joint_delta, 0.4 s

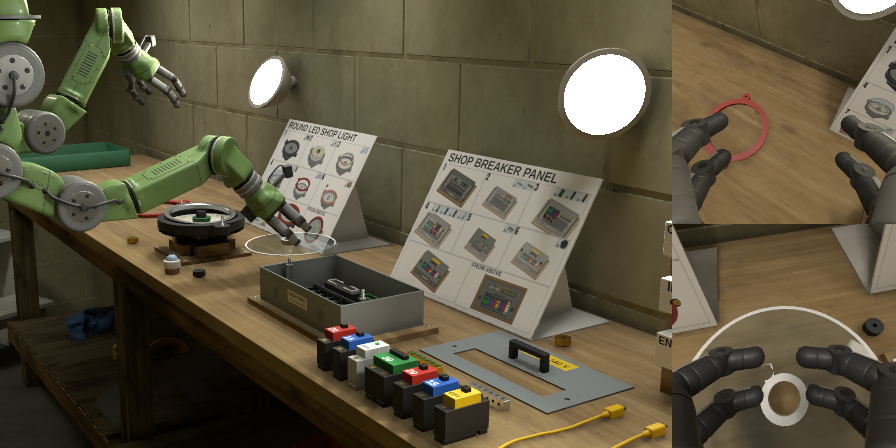R joints -2 -14 64 59 12 -78 126, 662 -217 79, 68 -13 -73, -19 -98 0, 23, tips 18 -22 129, 18 17 127, -18 25 130, -18 -25 130. L joints 14 -3 84 65 124 129 -128, 590 365 334, 61 33 -72, 46 -89 -1, 96, tips 18 56 146, 18 -56 147, -18 -57 147, -18 57 147. Torso joints 696. Base. Camera -296 -1898 544, 52 83 -22, 85 -53 0

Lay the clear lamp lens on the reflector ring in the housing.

R491490520510515475499499t500500500i500500500m500491497r500508497 L500499500501500500500501t500500501i500499500m500500499r500501500 B500500500
